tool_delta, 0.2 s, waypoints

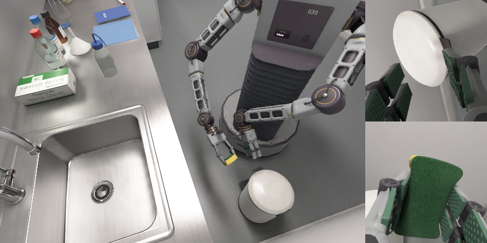R 173 927 419, 43 21 -88, -90 16 -40, 47. L 343 1057 499, 28 65 -71, -23 76 61, 55. Camera 1529, -5 82 57, 100 6 0

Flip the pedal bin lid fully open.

R500502499501501500497 L500498500500501501500
